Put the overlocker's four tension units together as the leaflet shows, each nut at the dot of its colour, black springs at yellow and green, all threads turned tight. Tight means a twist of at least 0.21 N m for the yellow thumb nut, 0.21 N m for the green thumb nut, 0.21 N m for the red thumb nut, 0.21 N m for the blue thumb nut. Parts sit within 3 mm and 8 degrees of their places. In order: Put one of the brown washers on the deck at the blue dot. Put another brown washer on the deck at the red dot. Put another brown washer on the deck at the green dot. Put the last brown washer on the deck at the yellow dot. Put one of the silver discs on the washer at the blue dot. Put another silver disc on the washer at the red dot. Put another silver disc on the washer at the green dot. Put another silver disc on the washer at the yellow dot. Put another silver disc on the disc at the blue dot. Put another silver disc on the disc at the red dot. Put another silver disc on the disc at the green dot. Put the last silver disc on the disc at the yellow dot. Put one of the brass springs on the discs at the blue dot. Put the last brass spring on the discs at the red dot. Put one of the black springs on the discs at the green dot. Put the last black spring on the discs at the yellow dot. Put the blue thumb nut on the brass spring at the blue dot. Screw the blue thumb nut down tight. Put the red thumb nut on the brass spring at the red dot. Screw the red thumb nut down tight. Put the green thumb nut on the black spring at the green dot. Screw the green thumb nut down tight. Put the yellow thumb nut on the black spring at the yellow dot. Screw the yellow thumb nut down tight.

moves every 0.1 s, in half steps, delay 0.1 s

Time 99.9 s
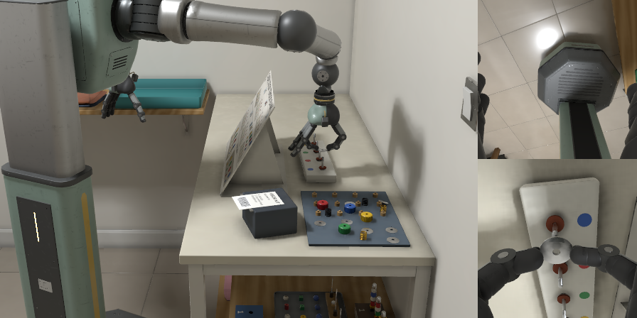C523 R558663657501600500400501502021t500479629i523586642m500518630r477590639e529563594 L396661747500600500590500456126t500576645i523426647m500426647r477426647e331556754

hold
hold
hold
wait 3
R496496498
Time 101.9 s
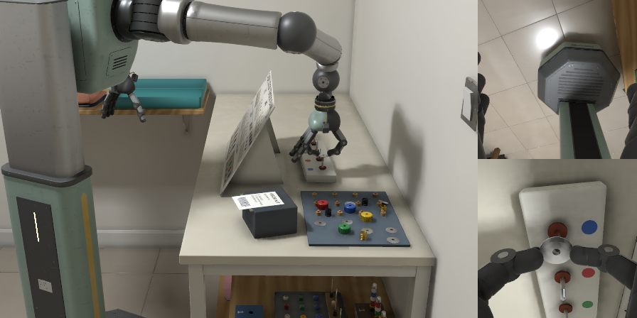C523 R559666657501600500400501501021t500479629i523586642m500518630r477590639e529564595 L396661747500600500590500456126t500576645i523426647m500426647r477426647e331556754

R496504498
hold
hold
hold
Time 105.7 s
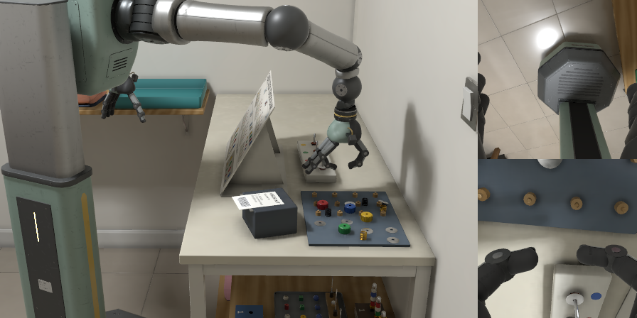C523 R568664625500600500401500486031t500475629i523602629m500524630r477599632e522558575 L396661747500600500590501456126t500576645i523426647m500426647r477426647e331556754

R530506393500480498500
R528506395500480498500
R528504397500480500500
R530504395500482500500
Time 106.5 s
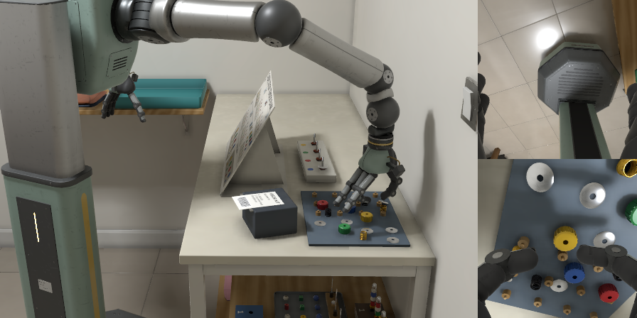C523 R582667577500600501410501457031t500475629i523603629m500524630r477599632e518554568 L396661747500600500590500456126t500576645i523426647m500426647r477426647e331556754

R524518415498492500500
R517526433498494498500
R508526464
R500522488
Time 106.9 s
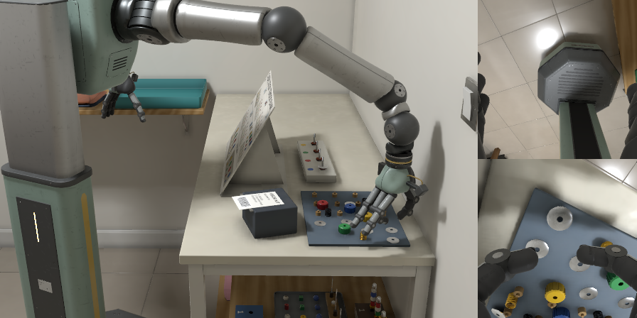C523 R588671559500600500413500450031t500475629i523603629m500524630r477599632e521559573 L396661747500600500590500456126t500576645i523426647m500426647r477426647e331556754

R496512500
hold
hold
R498512500
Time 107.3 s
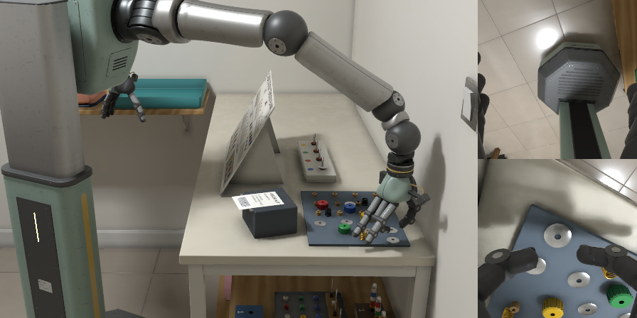C523 R588675557501600500413501450031t500475629i523603629m500524630r477599632e522561575 L396661747500600500590500456126t500576645i523426647m500426647r477426647e331556754

R498526500
R498528500
R498522498500500500500
R498516498
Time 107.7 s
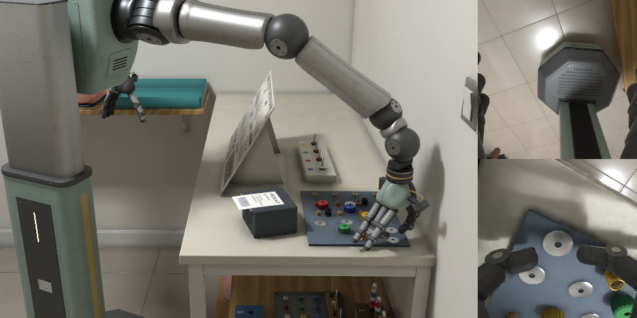C523 R589679558501600500413501450031t500475629i523603629m500524630r477599632e523563577 L396661747500600500590500456126t500576645i523426647m500426647r477426647e331556754

R496510500
R496504500
hold
Rm500500501
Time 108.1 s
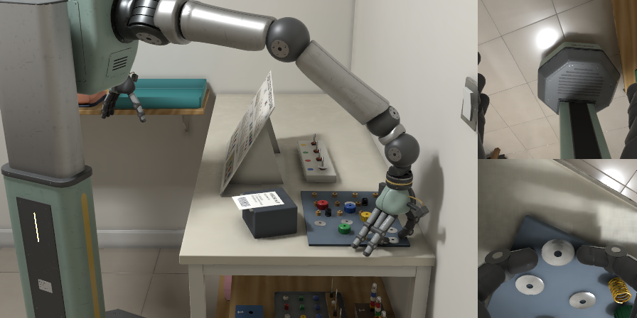C523 R589682558501600500413501450031t500475629i523603629m500524630r477599632e523565578 L396661747500600500590500456126t500576645i523426647m500426647r477426647e331556754

hold
Rt500502500m500499501r500504497
Rt500505500m500496501
hold
Rm500495500
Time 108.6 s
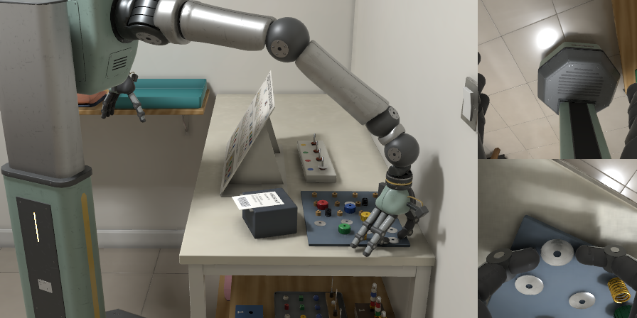C523 R588682557500600500413500450028t500477629i523603629m500522630r477602630e523565578 L396661747500600500590500456126t500576645i523426647m500426647r477426647e331556754

Rt500503500m500495500
R500500502m500495500
Rt500498500m500499500
Rt500500499i500498502m500497499r500498502
Rt500501499i500494505m500495498r500494505
R500492500
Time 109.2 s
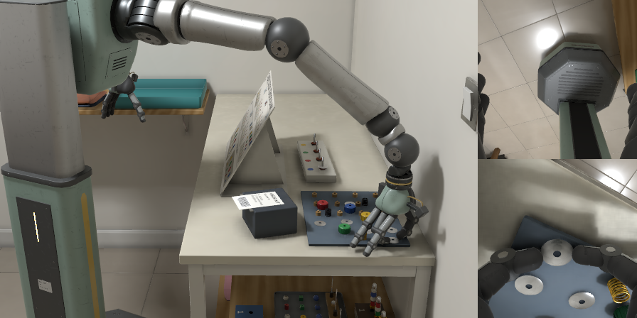C523 R588682557501600500413500450023t500479629i523602629m500520630r477602629e523565579 L396661747500600500590500456126t500576645i523426647m500426647r477426647e331556754

R498482500t500502499i500494505r500494505
R498476500t500503499i500494505m500495499r500494505
R496472500i500493505r500494505
R496464500i500493505
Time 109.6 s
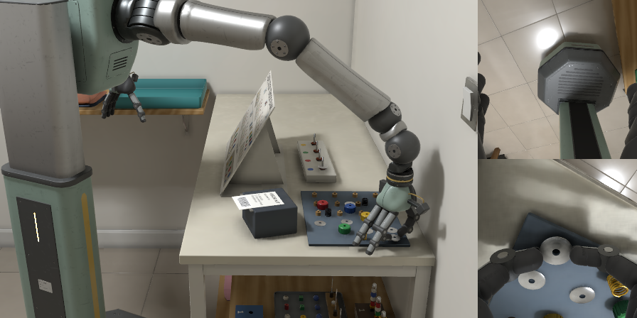C523 R589680558501600500413501450021t500479629i523596635m500518630r477596635e523563577 L396661747500600500590501456126t500576645i523426647m500426647r477426647e331556754

R496460500t500504499
R496474500i500495503m500495498
R496490500
hold
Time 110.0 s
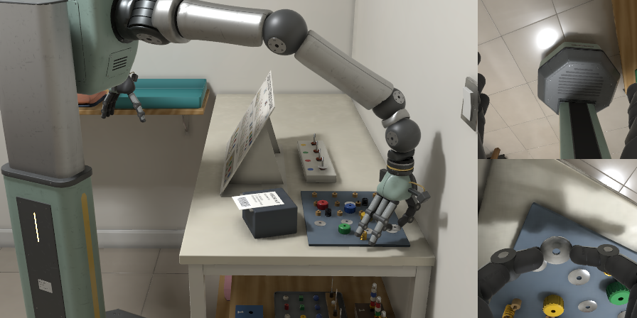C523 R588673558501600500413501450021t500479629i523589640m500518631r477591639e521560574 L396661747500600500590500456126t500576645i523426647m500426647r477426647e331556754

Ri500497502
hold
hold
R498488498
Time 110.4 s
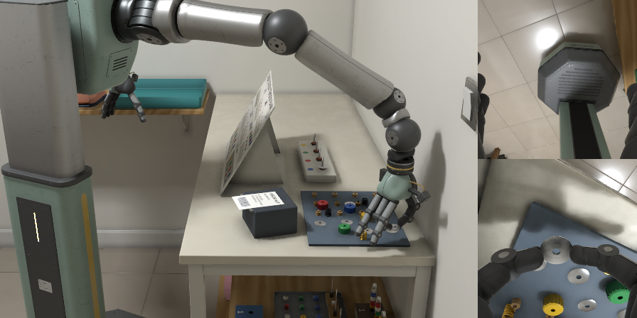C523 R588673558501600500413501450021t500479629i523585642m500518631r477591639e521560574 L396661747500600500590500456126t500576645i523426647m500426647r477426647e331556754

R498476504
R491472528500504500500
R482474557500506500500
R475478583500508500500i500501499
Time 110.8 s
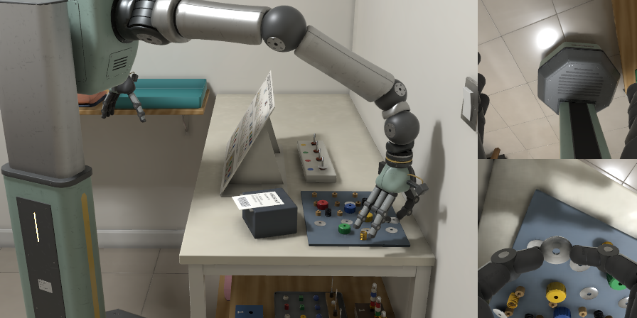C523 R588669562501600500412501452021t500479629i523584643m500518631r477591639e521558572 L396661747500600500590501456126t500576645i523426647m500426647r477426647e331556754

R472484597500510500500
R470488603500512500500
R472490601500514500500i500499500
R472490601502516502500
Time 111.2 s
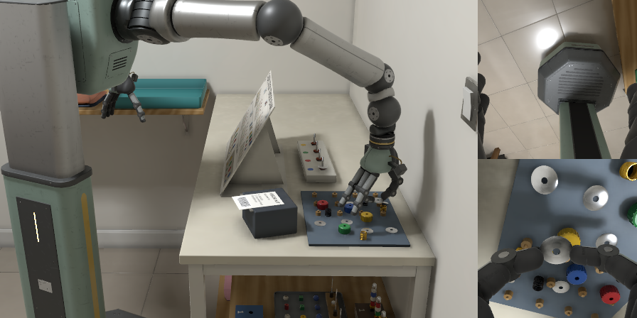C523 R582666583501600500409501459021t500479629i523585642m500518631r477591639e518554569 L396661747500600500590500456126t500576645i523426647m500426647r477426647e331556754

R472492603502516502500t500504498i500497501
R472492601500516500500
R470490605500518500500
R470488601500518500500
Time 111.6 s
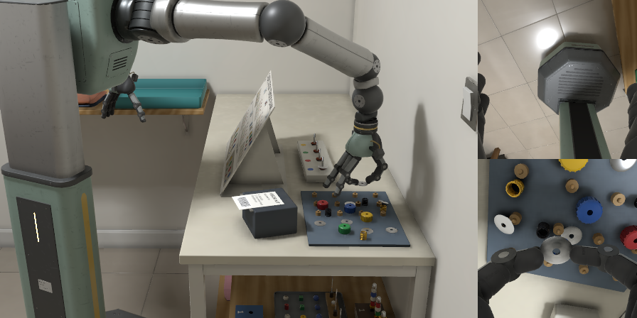C523 R576665605500600500404500471021t500479629i523582643m500518631r477591639e520555571 L396661747500600500590501456126t500576645i523426647m500426647r477426647e331556754

R470490603502518500500
R472492601502518500500
R470490605500516502500
R470488603500516502500
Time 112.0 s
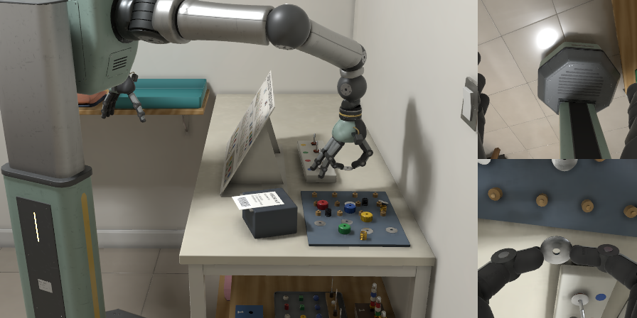C523 R570663628501600500401501484021t500479629i523582643m500518631r477591639e523558577 L396661747500600500590501456126t500576645i523426647m500426647r477426647e331556754

R470490603500516500500
R472490601500514500500
R472490603500512500500
R472490601500510500500e517516573
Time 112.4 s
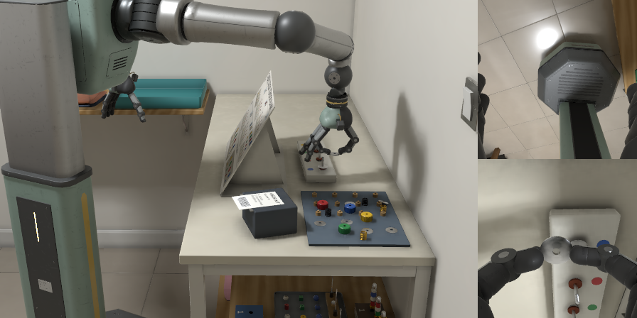C523 R565661651500600500400500495021t500479629i523582643m500518631r477591639e528563590 L396661747500600500590501456126t500576645i523426647m500426647r477426647e331556754

R470494599500508500500
R476500589
R479512569
R488518539
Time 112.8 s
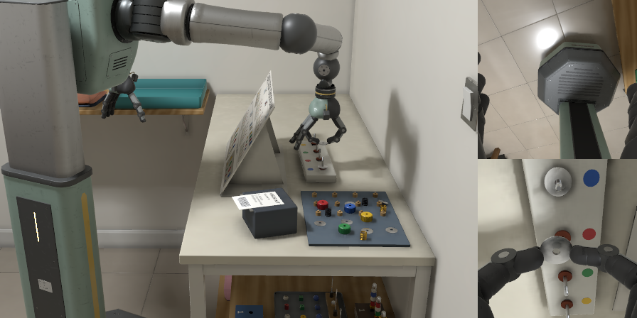C523 R560661669500600500400500500021t500479629i523582643m500518631r477591639e531566605 L396661747500600500590500456126t500576645i523426647m500426647r477426647e331556754

R494520510
R498512498
hold
hold
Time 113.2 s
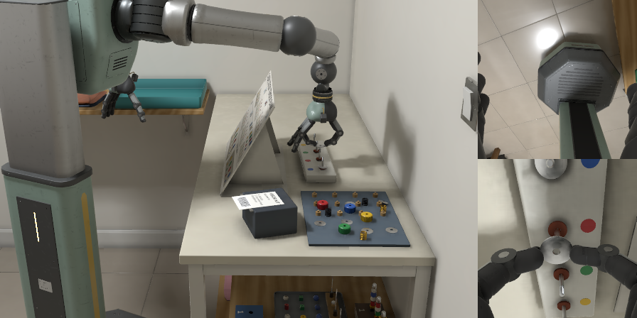C523 R559665674500600500400500500021t500479629i523582643m500518631r477591639e531569610 L396661747500600500590501456126t500576645i523426647m500426647r477426647e331556754

R496498500
hold
R498498498
R498500498
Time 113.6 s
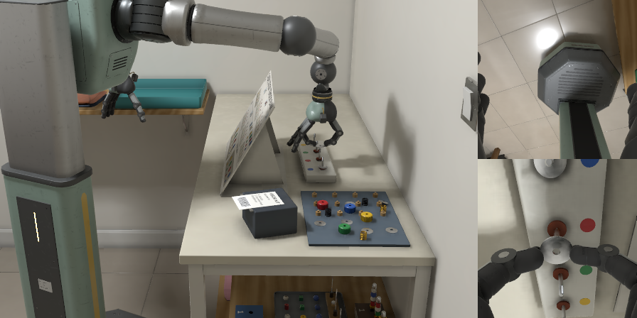C523 R558665674500600500400500500021t500479629i523582643m500518631r477591639e531569610 L396661747500600500590500456126t500576645i523426647m500426647r477426647e331556754

R498502502
R496504502
R496504502500500498500
R498504500
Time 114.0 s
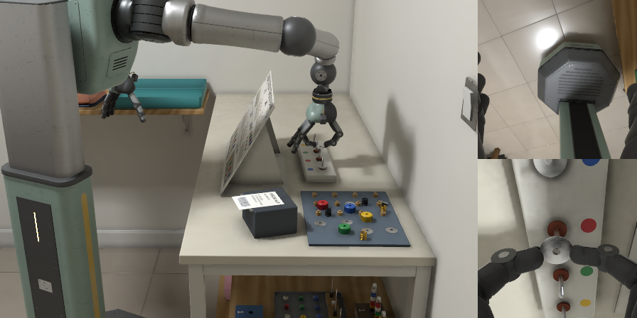C523 R558666675500600500400500500021t500479629i523582643m500518631r477591639e531569611 L396661747500600500590500456126t500576645i523426647m500426647r477426647e331556754

R498504498
R496504496
R496504498
hold
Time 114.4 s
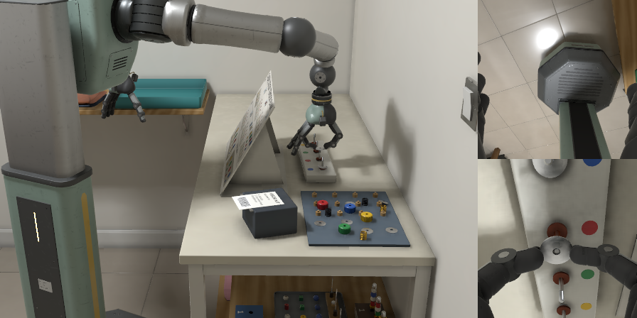C523 R558668675501600500400501500021t500479629i523582643m500518631r477591639e531570611 L396661747500600500590500456126t500576645i523426647m500426647r477426647e331556754

R498500500
hold
hold
hold
R498506498
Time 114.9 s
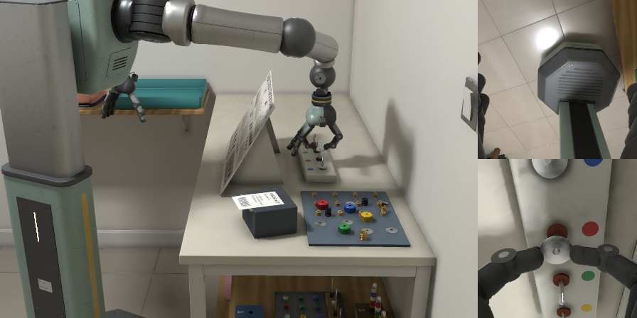C523 R558668675501600500400501500021t500479629i523582643m500518631r477591639e531570611 L396661747500600500590500456126t500576645i523426647m500426647r477426647e331556754

R498516498
R498522500
R498522500
R498518500
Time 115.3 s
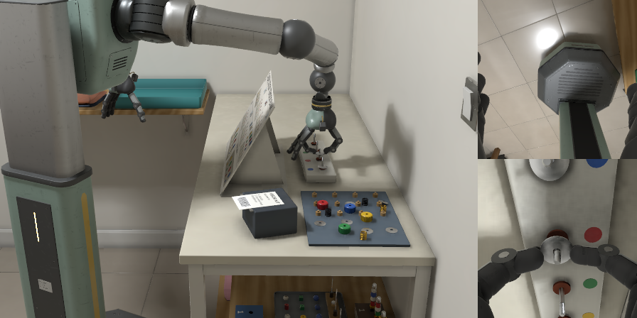C523 R559672675500600500400500500021t500479629i523582643m500518631r477591639e531571612 L396661747500600500590500456126t500576645i523426647m500426647r477426647e331556754

R498510500t500503498m500496498
R498504498t500501500m500498500
Rt500499500m500501500
hold
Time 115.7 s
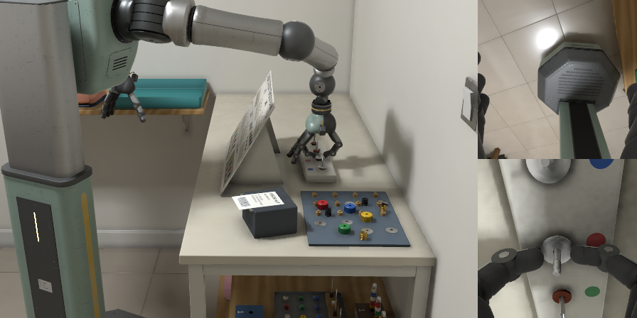C523 R558675675501600500400501500021t500479629i523582643m500518631r477591639e531572613 L396661747500600500590500456126t500576645i523426647m500426647r477426647e331556754

Rt500498500
Rt500497500i500507496m500504500r500504497
Rt500496500i500512493m500505500r500506495
Ri500513492m500504500
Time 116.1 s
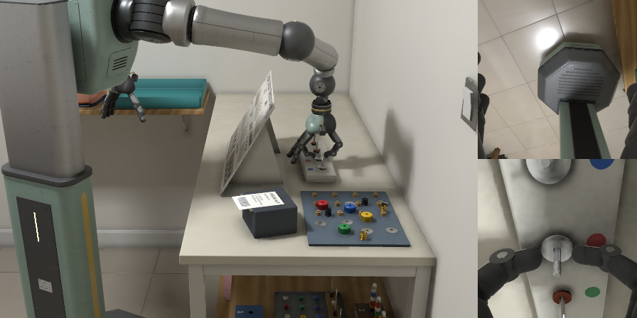C523 R559675675501600500400501500024t500478629i523583642m500520631r477592638e531572613 L396661747500600500590500456126t500576645i523426647m500426647r477426647e331556754

Ri500511493r500507494
Ri500509494r500507494
Ri500507494
Ri500505496
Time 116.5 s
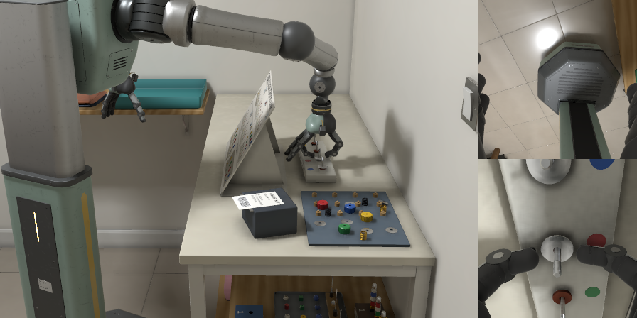C523 R559675675501600500400501500030t500475629i523598633m500523631r477599632e531572613 L396661747500600500590500456126t500576645i523426647m500426647r477426647e331556754

hold
Ri500504497r500501499
Ri500502498
R496496500
R496486500
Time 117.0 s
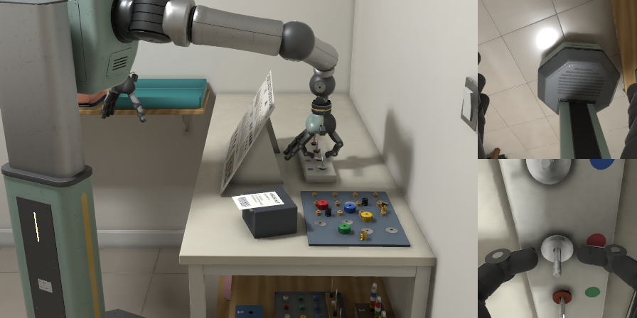C523 R559675675501600500400501500031t500475629i523602630m500524631r477602629e531572613 L396661747500600500590500456126t500576645i523426647m500426647r477426647e331556754

R498474498i500502498
R500456492
R503442480500498500500
R512452447500496500500
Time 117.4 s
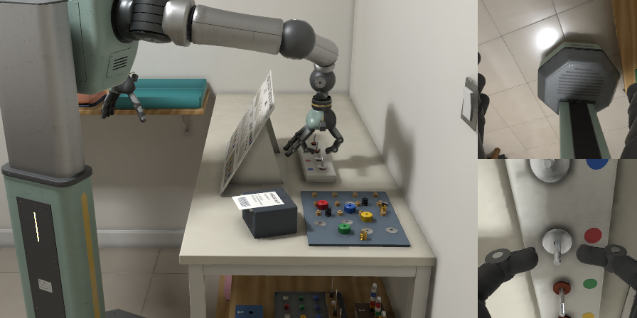C523 R559671674501600500400501500031t500475629i523601631m500524631r477602629e531570611 L396661747500600500590500456126t500576645i523426647m500426647r477426647e331556754

R521470417500492500500
R526490401500488500500
R528500399500486500500
R528504399500486500500
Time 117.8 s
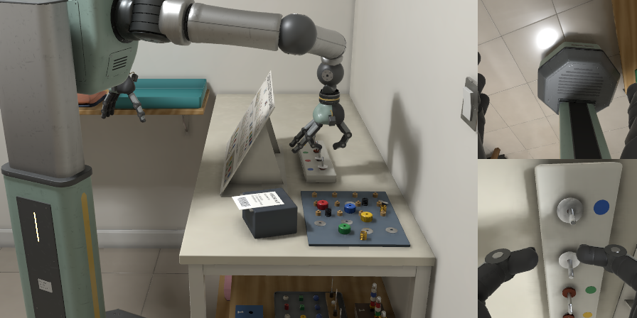C523 R562663662501600500400501495031t500475629i523601631m500524631r477602629e530565598 L396661747500600500590500456126t500576645i523426647m500426647r477426647e331556754

R528504401500486500500
R528504401500484500500
R528504397500482500500
R528504399500482500500
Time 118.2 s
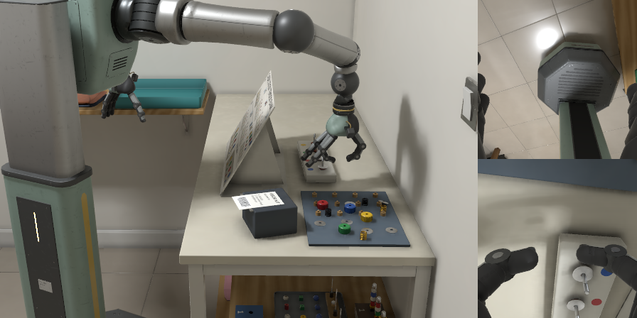C523 R570664637500600500402500483031t500475629i523601631m500524631r477602629e526561585 L396661747500600500590500456126t500576645i523426647m500426647r477426647e331556754

R528504399500484500500
R528504401500484500500
R528504401500482498500
R528504401500484498500
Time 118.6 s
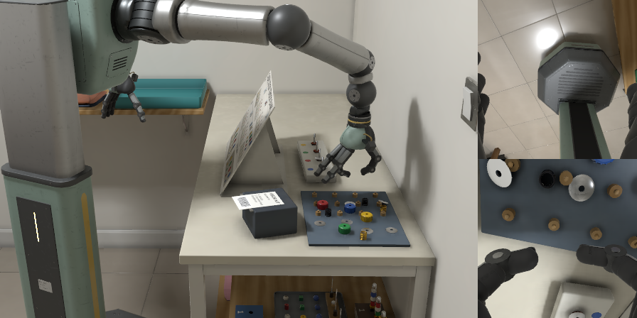C523 R576666616500600500405500470031t500475629i523601631m500524631r477602629e523558577 L396661747500600500590500456126t500576645i523426647m500426647r477426647e331556754

R528504397500484500500
R528504401500486500500e498504494
R528504401500486498500e498510494
R528506401500488498500e502510502
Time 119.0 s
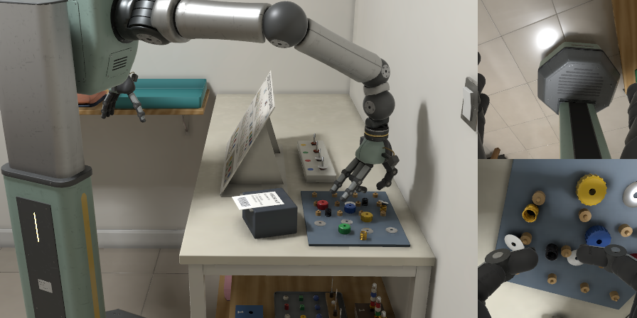C523 R583668594500600500409500459031t500475629i523601631m500524631r477602629e521556574 L396661747500600500590500456126t500576645i523426647m500426647r477426647e331556754

R526508405500490500500
R521518419498492500500
R516526441
R507526468
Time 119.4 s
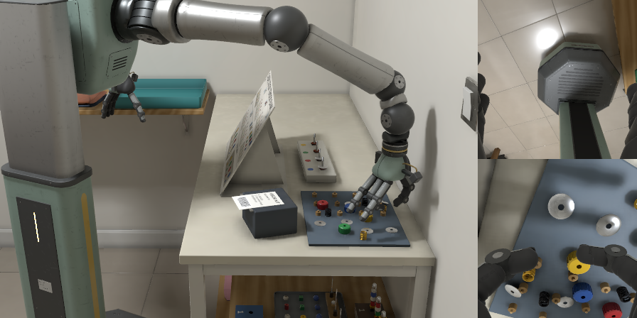C523 R589670574500600500413500451031t500475629i523601631m500524631r477602629e522559576 L396661747500600500590500456126t500576645i523426647m500426647r477426647e331556754

R500520488
R496512498
hold
hold
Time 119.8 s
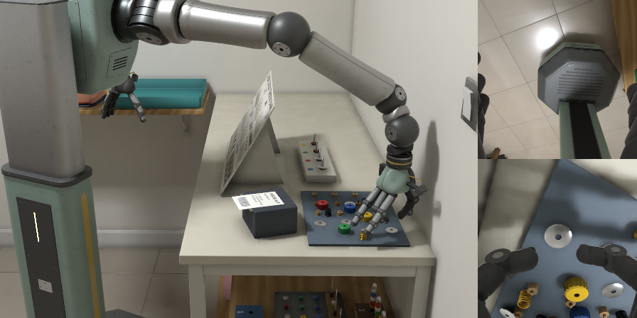C523 R591675570500600500413500451031t500475629i523601631m500524631r477602629e524562578 L396661747500600500590500456126t500576645i523426647m500426647r477426647e331556754

hold
R500508500
R500520500
R498526500
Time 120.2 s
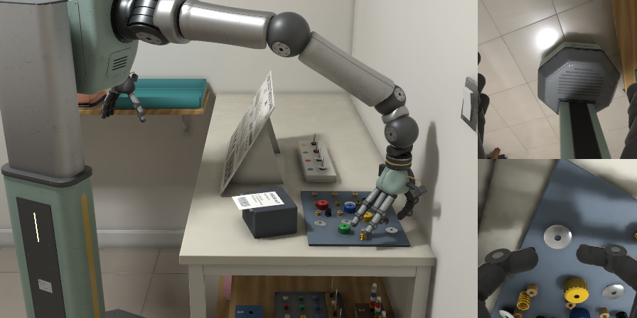C523 R591676570500600500413500451031t500475629i523601631m500524631r477602629e524563579 L396661747500600500590500456126t500576645i523426647m500426647r477426647e331556754

R498524500
R498516500
R496510498
R496504498
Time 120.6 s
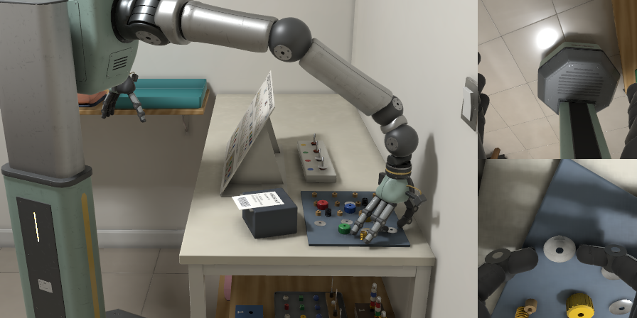C523 R591682570500600500413500451031t500475629i523601631m500524631r477602629e525566582 L396661747500600500590500456126t500576645i523426647m500426647r477426647e331556754

hold
R498500500
Rt500502500i500502498m500499500
Rt500505500m500495500
hold
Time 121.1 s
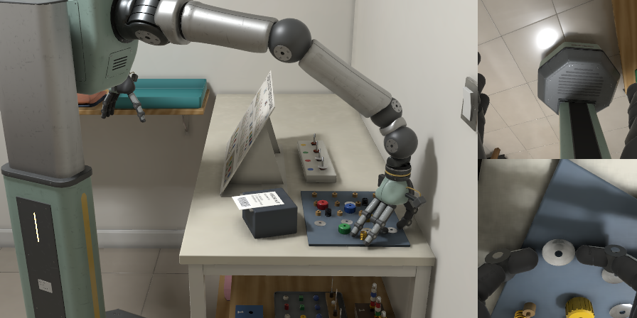C523 R591682570500600500413500451031t500475629i523601631m500523630r477602629e525566582 L396661747500600500590500456126t500576645i523426647m500426647r477426647e331556754

hold
Rt500503500m500495500
Rt500503500
Rt500498500m500500501
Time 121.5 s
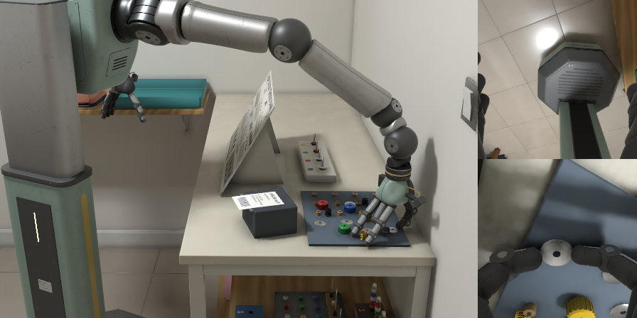C523 R591682570500600500413500451023t500478629i523600631m500519630r477602629e525566582 L396661747500600500590500456126t500576645i523426647m500426647r477426647e331556754

Rt500500499i500502498m500497499r500498502
Rt500502498i500498501m500495497r500495504
R498492500i500495504m500496498r500494505
R498484500t500504499i500494504m500495498r500494505
R498476500i500496503r500494505
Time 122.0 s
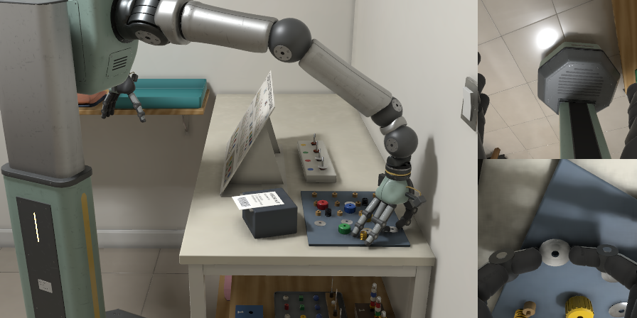C523 R591682570500600500413500451021t500478628i523596635m500517630r477598633e525566582 L396661747500600500590500456126t500576645i523426647m500426647r477426647e331556754

R496472498i500498502r500494505
R496468500r500493505
R498466498i500501499r500493504
R496478500
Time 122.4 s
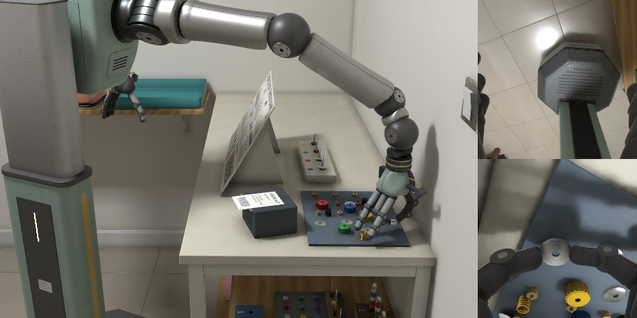C523 R591676570500600500413500451021t500478629i523591638m500517630r477591638e524563579 L396661747500600500590500456126t500576645i523426647m500426647r477426647e331556754

R496490500i500499501r500496503
Ri500497502r500495503
hold
Ri500499500r500499500
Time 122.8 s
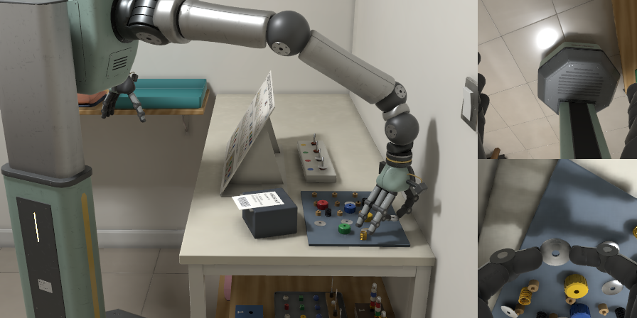C523 R591674570500600500413500451021t500478629i523590639m500517630r477585642e523561578 L396661747500600500590500456126t500576645i523426647m500426647r477426647e331556754

R498488498i500499500r500499500
R496478502i500499501r500499500
R489474524500502500500i500496502
R482474553500504500500
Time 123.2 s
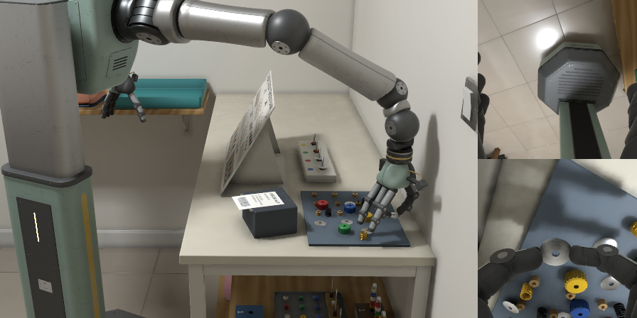C523 R590671571500600500413500451021t500478629i523589640m500517630r477583643e523560577 L396661747500600500590500456126t500576645i523426647m500426647r477426647e331556754

R477478577500506500500i500500499
R474484591500508500500i500499500
R472490597502512500500i500497501
R470490601502514500500
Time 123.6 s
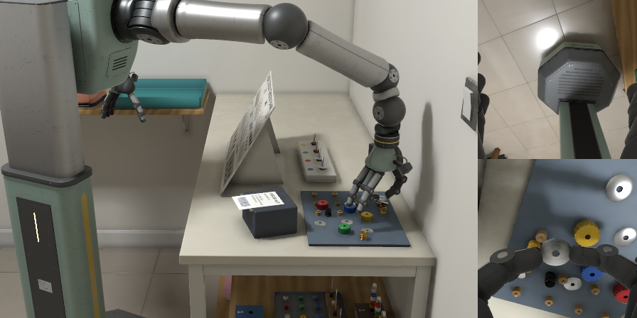C523 R586668585500600500411500455021t500478629i523586641m500517630r477582643e521557574 L396661747500600500590500456126t500576645i523426647m500426647r477426647e331556754

R470490599500514500500
R470490599500514500500
R472492599500514500500
R472490601500516500500
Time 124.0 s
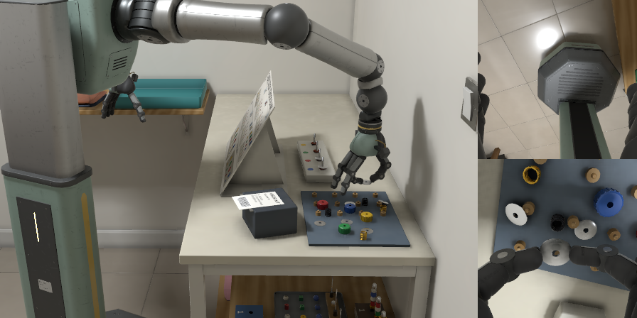C523 R580666610501600500406501466021t500478629i523582643m500517630r477582643e522557576 L396661747500600500590500456126t500576645i523426647m500426647r477426647e331556754

R470490599500516502500
R470490597502516502500
R472492599502516500500
R472490599500516500500
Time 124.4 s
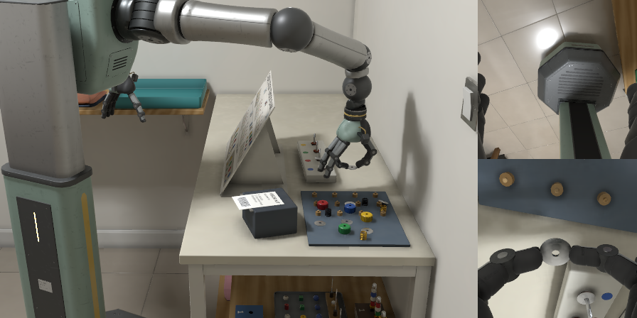C523 R575665629500600500403500476021t500478629i523582643m500517630r477582643e526560583 L396661747500600500590500456126t500576645i523426647m500426647r477426647e331556754

R472490597500514500500
R472490599500514500500e519516565
R470492599500514500500
R472490599500514500500
